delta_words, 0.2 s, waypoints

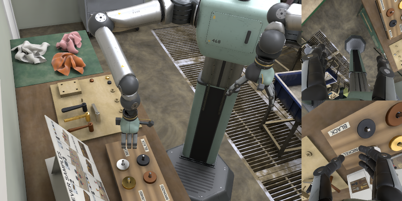R -23 1047 874, 1 100 0, 0 0 -100, 36, tips 0 -28 145, 23 25 147, 0 26 147, -23 25 147. L 402 732 830, 0 100 0, -95 0 31, 126, tips 0 76 145, 23 -74 147, 0 -74 147, -23 -74 147. Base. Camera 1160, 4 68 73, 100 -6 0

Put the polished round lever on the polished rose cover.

R left 43 up 2 away 33 tipaway 1 ccw 4 tipright 1 open 1t500500500i500500500m500500500r500500500 L left 1 down 1 near 1 tipaway 0 B500500500
